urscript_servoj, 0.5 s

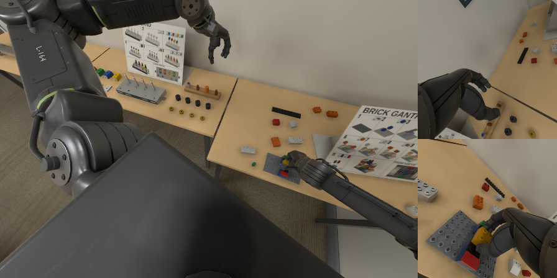R joints 65 44 -102 113 22 -59 79, 470 -112 834, 0 -2 -100, 97 24 -1, 26, tips 13 17 104, 20 56 105, 6 56 105, -9 36 47, -18 35 43. L joints 129 73 -121 114 84 -60 33, 511 310 1126, 0 0 -100, -98 18 0, 45, tips 12 -10 104, 20 -68 105, 5 -68 105, -8 -34 55, -18 -33 50. Torso joints 766. Base. Camera 105 41 1418, 38 29 -88, 61 -79 0
servoj([1.1364, 0.7651, -1.7828, 1.9687, 0.3877, -1.0346, 1.3723]) # right
rq_move(172) # right
set_thumb([0.013, 0.017, 0.104]) # right
set_index([0.020, 0.056, 0.105]) # right
set_middle([0.006, 0.056, 0.105]) # right
set_ring([-0.009, 0.036, 0.047]) # right
set_little([-0.018, 0.035, 0.043]) # right
servoj([2.2566, 1.2703, -2.1124, 1.9831, 1.4626, -1.0392, 0.5705]) # left
rq_move(114) # left
set_thumb([0.012, -0.010, 0.104]) # left
set_index([0.020, -0.068, 0.105]) # left
set_middle([0.005, -0.068, 0.105]) # left
set_ring([-0.008, -0.034, 0.055]) # left
set_little([-0.018, -0.033, 0.050]) # left
set_torso([0.766])
set_base([0.000, 0.000, 0.0000])

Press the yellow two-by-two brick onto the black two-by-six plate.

servoj([1.1242, 0.7628, -1.7836, 1.9586, 0.3750, -1.0280, 1.3760]) # right
rq_move(218) # right
set_thumb([0.016, 0.039, 0.098]) # right
set_index([0.019, 0.047, 0.102]) # right
set_middle([0.005, 0.045, 0.101]) # right
servoj([2.2560, 1.2693, -2.1125, 1.9816, 1.4633, -1.0387, 0.5699]) # left
rq_move(113) # left
set_thumb([0.012, -0.011, 0.104]) # left
set_little([-0.017, -0.033, 0.050]) # left
